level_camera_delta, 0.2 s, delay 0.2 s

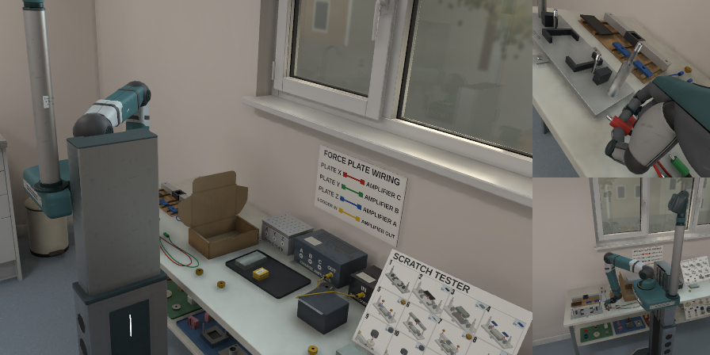R -466 978 1968, -24 96 11, 50 3 87, 2, tips 18 34 106, 19 58 108, 7 44 64. Base. Camera 1012, 2 36 93, 100 -6 0

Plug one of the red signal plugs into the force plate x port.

R497413503497507507498t500505498i500495498m500500500 B500500500
